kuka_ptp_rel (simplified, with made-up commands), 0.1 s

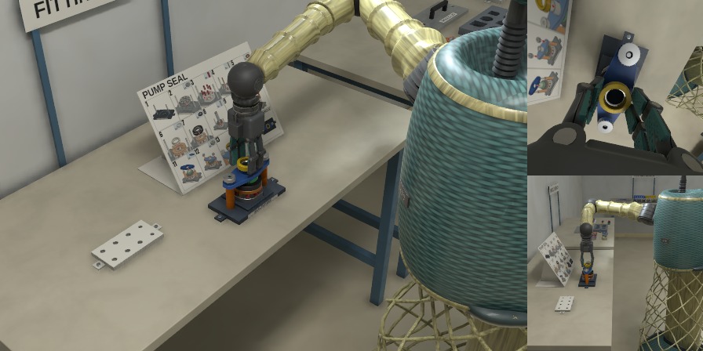R joints 125 87 45 135 84 81 4, 475 -416 129, 0 1 -100, -69 73 0, 48. Torso joints 729. Base. Camera 590 1016 1112, -9 -81 -58, -99 11 0

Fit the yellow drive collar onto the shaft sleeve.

PTP_REL {A1 -0.17, A2 -0.04, A3 -0.18, A4 -0.01, A5 -0.25, A6 -0.27, A7 0.05}
GRIP(40.1)
